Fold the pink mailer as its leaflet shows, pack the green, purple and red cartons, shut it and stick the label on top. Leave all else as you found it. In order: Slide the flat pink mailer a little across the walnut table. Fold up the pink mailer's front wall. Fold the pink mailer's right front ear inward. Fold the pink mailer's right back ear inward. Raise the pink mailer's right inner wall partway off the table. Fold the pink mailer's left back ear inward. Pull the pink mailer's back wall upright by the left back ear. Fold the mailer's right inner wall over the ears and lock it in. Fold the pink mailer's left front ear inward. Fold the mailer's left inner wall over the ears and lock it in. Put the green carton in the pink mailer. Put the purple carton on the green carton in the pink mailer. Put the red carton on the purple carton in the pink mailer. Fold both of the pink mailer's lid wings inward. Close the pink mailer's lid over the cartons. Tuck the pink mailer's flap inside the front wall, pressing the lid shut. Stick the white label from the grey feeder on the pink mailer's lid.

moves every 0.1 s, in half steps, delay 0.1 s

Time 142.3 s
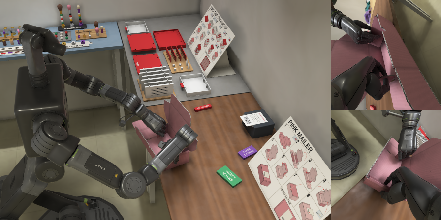C540 R512811531506599486461516591008t515533623i515566625m507544569r490541561l479540555e471770463 L498815578541584535436499577000t516463607i519450608m506455562r490457556l478458551e408785633

Rt502512496i503483495
Rt502513496i503482495
Rt501514496i502481494
Rt501515495i502480493
Rt502517494i503479492r500500499
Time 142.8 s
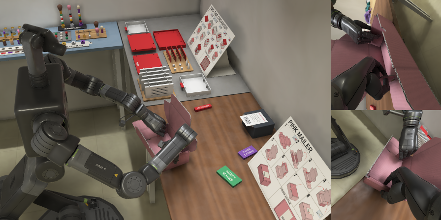C540 R512811531507599484461517590006t516534623i516565625m507544566r490542560l479540553e471770463 L498815578541584535436499577000t516463607i519450608m506455562r490457556l478458551e408785633

Rt502518493i504477492
hold
Rt503520492i504476491m500500499
hold
Rt503522491i504474489r499501499l500501499
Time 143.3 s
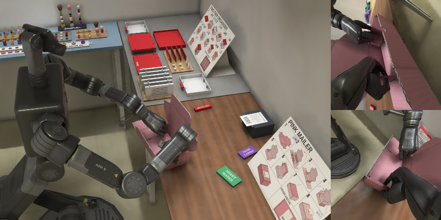C540 R512811531507598484461517590005t516534623i516564625m507544566r490542559l479540553e471770463 L498815578541584535436499577000t516463607i519450608m506455562r490457556l478458551e408785633

hold
Rt501523491i503473489m500501499r500501498l500501499
R500496496504500501500t502517494i504479493m500501498l500501499
R500496496507500503500t501513496i502483495r500501498
Rt500508498i499486496l500500499
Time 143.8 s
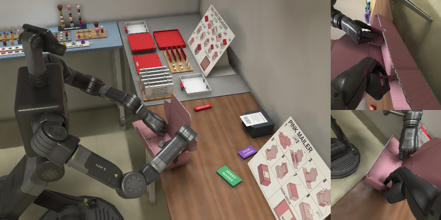C540 R513811531506599485461516591005t517535623i518564625m507545564r490543557l478541552e471770462 L498815578541584535436499577000t516463607i519450608m506455562r490457556l478458551e408785633

Rt500505498i500488496
Rt501504499i501490497
R499498497t501504499i501491497
Rt501503500
Ri501492498
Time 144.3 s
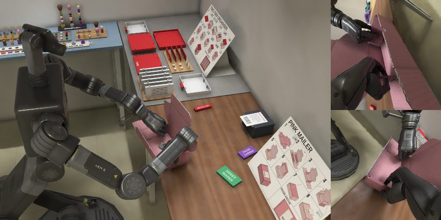C540 R512811531505599487460514591006t516534623i515565626m507545563r490543556l478542551e470770462 L498815578541584535436499577000t516463607i519450608m506455562r490457556l478458551e408785633

Rt502508498i502487497m500499501r500499501l501500501
R498498499496500499500t503518493i504477492m500499502r500499502
Rt504528487i506467485m500500501r500499501
R497500501496500499500m500501500
R497500501496500499500t503524490i505472488m500501499r500501498l500500499
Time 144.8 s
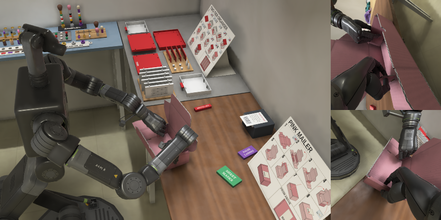C540 R512811531506599486461515591003t516535623i516563625m507544564r490542558l478542552e471770462 L498815578541584535436499577000t516463607i519450608m506455562r490457556l478458551e408785633

Rt502519493i503478491
R497498501
R497498501t502514495i503483494m500500499
Rt501511496i502486495
hold
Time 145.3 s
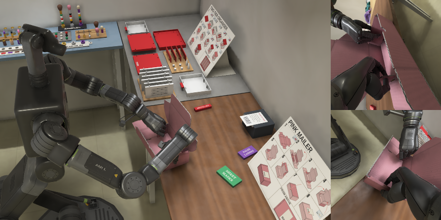C540 R512811531506599484461517590003t516535623i515562625m507545563r490543556l478542551e471770463 L498815578541584535436499577000t516463607i519450608m506455562r490457556l478458551e408785633

hold
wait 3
R496496499
R494496498
hold
hold
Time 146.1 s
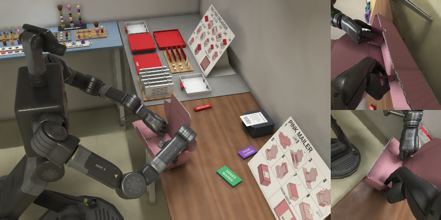C540 R512811531506599484460517590004t516535623i515562625m507545562r490543556l478542551e471770462 L498815578541584535436499577000t516463607i519450608m506455562r490457556l478458551e408785633

R498496499
hold
R498496499502500501500
R499496497507500503500
R500496496513502505500
R500494496515502506500
R500494496513500505500t502515495i503482494
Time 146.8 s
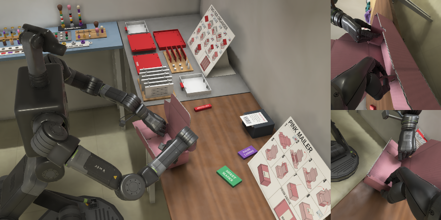C540 R512811531503599490461510591004t516535623i515562625m507545562r490543556l478542551e470771461 L498815578541584535436499577000t516463607i519450608m506455562r490457556l478458551e408785633

Rt503518493i504479492
Rt503521492i505476490
Rt503523490i505473488
Rt502526489i501471486
Rt500528487i496471485
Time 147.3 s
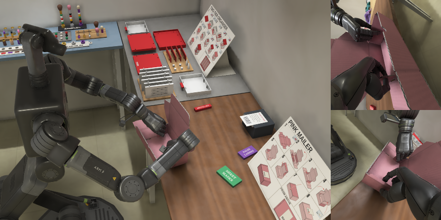C540 R512810531502600495461505592001t518537623i522560625m507545562r490543556l478542551e469771460 L498815578541584535436499577000t516463607i519450608m506455562r490457556l478458551e408785633

Rt504525488i502473487
Rt506518492i503481492
Rt507520492i504480492
Rt507519492i503480492
Ri501480492
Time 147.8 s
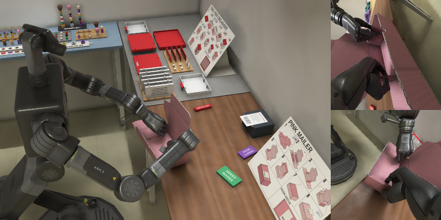C540 R512810530501600495460506592001t516537623i519560625m507545562r490543556l478542551e469771460 L498815578541584535436499577000t516463607i519450608m506455562r490457556l478458551e408785633

R498498499t504518493
R498500499497500497500t506522491i504478491
R497502501495500496500t507525489i505475489
R497502501493500497500t506524489
R497502501494500498500i499473487
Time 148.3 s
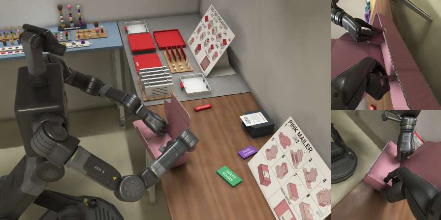C540 R512811530503600492461508592000t518537623i520560625m507545562r490543556l478542551e469771460 L498815578541584535436499577000t516463607i519450608m506455562r490457556l478458551e408785633

Rt506521491i503478490
Rt508524489i505476489
Rt508527486i505474487
hold
hold
Rt508527487
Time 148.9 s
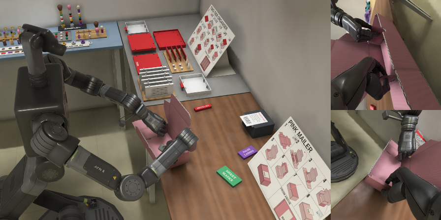C540 R512811530504599491460510591000t515538623i517559624m507545562r490543556l478542551e470771461 L498815578541584535436499577000t516463607i519450608m506455562r490457556l478458551e408785633

hold
R498504499t507522490i503478490
R499510497502500501500t507520492i503481492
R500518496506500502500t507517493i502483493
R499526493507500505500t506516494i500484494
R499530493t500514495
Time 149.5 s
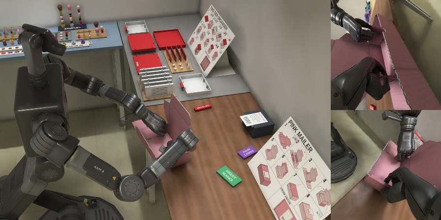C540 R512811531504600494460507592000t517537623i519558624m507546561r490543556l478542551e469771461 L498815579541584535436499577000t516463607i519450608m506455562r490457556l478458551e408784633

Rt500514495i501486494
R499528491499502502500t500514495i501487495
Ri501489495
Ri501489496
hold
Rt501514495i502490496
R499530491
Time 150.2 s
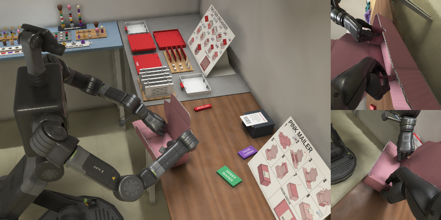C540 R512812531503600495460506592001t516535623i516556624m507546560r490543556l478542551e469772461 L498815579541584535436499577000t516463607i519449608m506455562r490457556l478458551e408784634

R499536491t500514496
R500538489
R500538489
hold
hold
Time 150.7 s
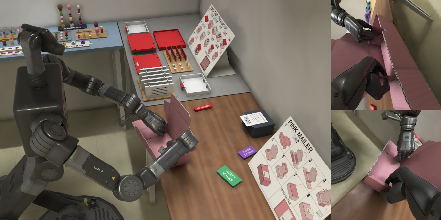C540 R512812532504600495460506592002t516533624i517554622m507545558r490543556l478542551e469772461 L497815579541584535436499577000t516463607i519449608m506455562r490457556l478458551e408784634

R501542487
R501546487
hold
hold
hold
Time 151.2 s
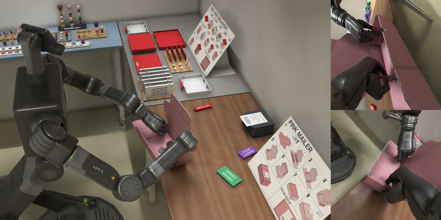C540 R512812532504600495460506592001t516532624i518552622m507545558r490543556l478542551e469772461 L497815579541584535436500577000t516463607i519449608m506455562r490457556l478458551e408784634

hold
R500542485t502525490i502487494m500500506
R497542486500502506500t503531486i503481490
Rt503532486m500500505
Rt503533485i504481490
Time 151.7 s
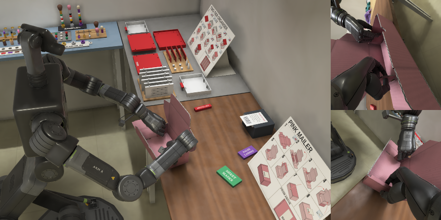C540 R512813532505600495461507592000t516533624i518550621m507545558r490543556l478542551e469772461 L497815579541584535436499577000t516463607i519449608m506455562r490457556l478458551e408784633

hold
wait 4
R497544486498502506500t503530488i503484492
R497544486495502502500t503527489i503486493
Rt502526490i502488494
R497544486t502524491i502488495
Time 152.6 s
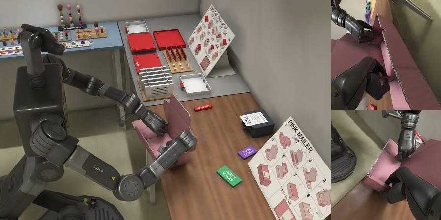C540 R512813532505600493461509592000t516533624i517550622m507545557r490543556l478542551e469772461 L497815579541584535436499577000t516463607i519449608m506455562r490457556l478458551e408784633

Rt502523491i502489495
Rt502523492
Rt502522492i502490495
hold
Ri502491496
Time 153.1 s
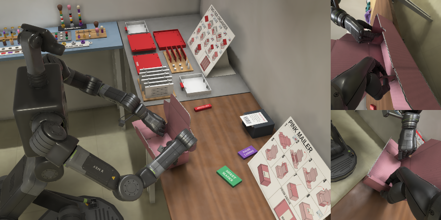C540 R512813532506600492461509592000t516533624i517551622m507545557r490543556l478542551e469772461 L497815579541584535436499577000t516463607i519449608m506455562r490457556l478458551e408785633

Rt502521492
R497542486t501521493
R497532486503502508500t502520494i501492497
R497520486507502509500t501519494i500493497
R498512484511500511500t501518494
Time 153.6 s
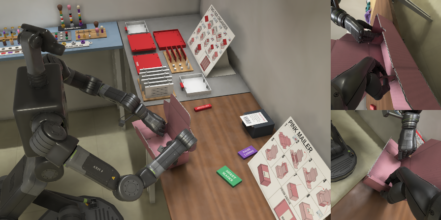C540 R512813532505600493461509592000t516533624i518551622m507545558r490543556l478542551e469772461 L497815579541584535436499577000t516463607i519449608m506455562r490457556l478458551e408785633

R498506484513500510500i501493497
R499508487514502508500
R498510488514502508500
R498516488i501493497
R497522490t502518494
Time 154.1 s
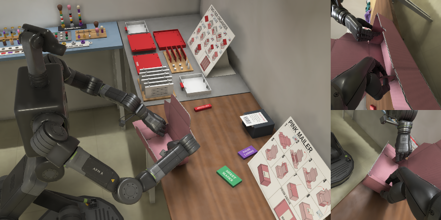C540 R512812531500600503461498592002t515532624i518552622m507546561r490543556l478542551e467774459 L498815578541584535436499577000t516463607i519449608m506455562r490457556l478458551e408785633

R499526491i501494498
R497530490i501494497
hold
hold
hold
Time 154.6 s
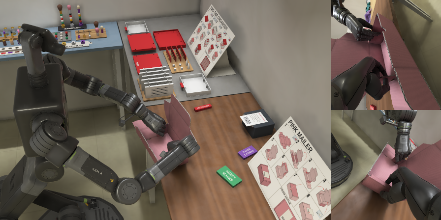C540 R512812531500600504461496592002t515531625i518551622m507546560r490543556l478542551e467774459 L497815578541584535436500577000t516463607i519449608m506455562r490457556l478458551e408784633

R498534488
R498540488
hold
Rt501519494
hold
hold
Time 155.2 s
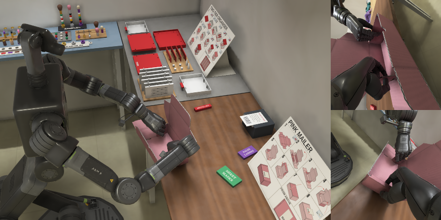C540 R512812531500600504461497592002t516531625i518550622m507546560r490543556l478542551e467774459 L497815578542584535436500577000t516463607i519449608m506455562r490457556l478458551e408784634

hold
hold
R498544488
R498548488
hold
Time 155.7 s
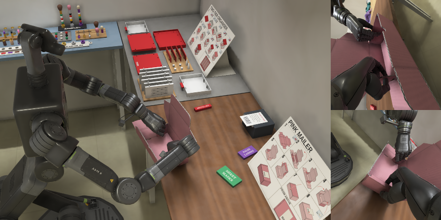C540 R512812531501600504461497592002t516531625i518550622m507546560r490543556l478542551e467774459 L497814578542584535436500577000t516463607i519449608m506455562r490457556l478458551e408784634

hold
hold
R499538487t502527490i502489495
R499528487500502506500 L504504500
R496520488498502506500t502523492i501492496
R496510488496502505500t501516495i500495497m500499502
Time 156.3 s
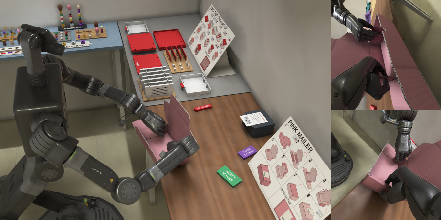C540 R512812531501600503461498592002t515531624i519550622m507546560r490543556l478542551e467774459 L497815578541584535436500577000t516463607i519449608m506455562r490457556l478458551e408785633

R496502488t501505499i500498499m500500501
R497492490499502502500t501499500i501499499m500499500e503492488
R497480492t501498500i501499499m500499500
R498470495500502500500m500500499
R499464497t500498500i500497499 Lt506480487
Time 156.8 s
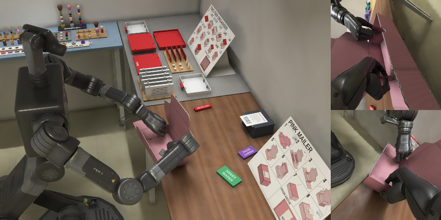C540 R511811530500600500462500592004t516532624i518555623m507546561r490543556l478542551e468772458 L498815578541584535436499577000t516463607i519449608m506455562r490457556l478458551e408785633

R498462499t499496500i499501500m500500501r500499501l500500501
R497462501t499492500i498511501m500498506r500498504l500499504
R497462501t500498500i498510502m500497507r500499504l500499503
R496462509500502500500t500495500i498514502m500498508
R493464519500506500500t500499500i498507501m500499507r500499505l501498503
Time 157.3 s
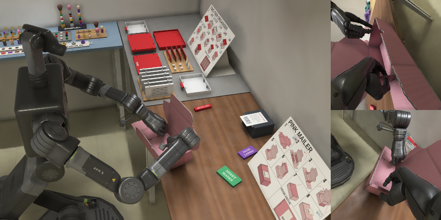C540 R511801530500600500462500593013t515525624i517562624m507544565r490541559l478541554e470769457 L498815578541584535436499577000t516463607i519450608m506455562r490457556l478458551e408785633

R488476536500514500500t500493500i499510501m499500506r500499505l501498503
R484490550500520500500t500498500i499503500l501499503
R481500559500524500500t500493500i500507500r500500502
R482502555500524500500i500505500m500500501r500500502l500500502
R488500536500516500500
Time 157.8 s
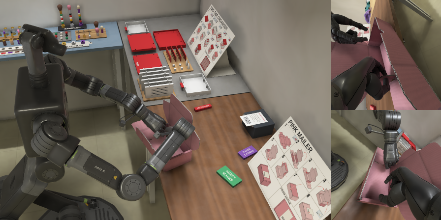C540 R509797539500600499475500597023t515520624i515573625m506543573r490541564l479539557e471770461 L498815578541584535436499577000t516463607i519450608m506455562r490457556l478458551e408785633

Rl500500502
hold
hold
hold
hold
